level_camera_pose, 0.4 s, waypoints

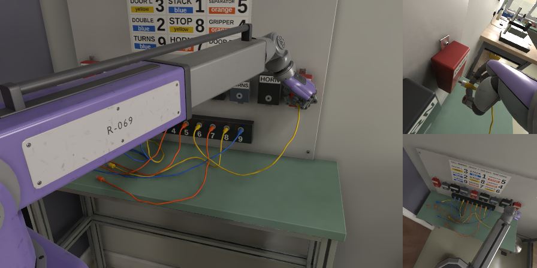R 292 355 943, 1 94 35, 96 9 -26, 0, tips 18 36 104, 19 59 104, 7 33 70, -8 29 64, -17 31 56. Base. Camera 1367, 0 42 91, 100 1 0
R573589486501594535596509474000t500500500i500500500m500500500r500500500l500500500 B500500500

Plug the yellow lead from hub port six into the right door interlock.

R573589487501594535596509474000t501507497i501493496l500500501
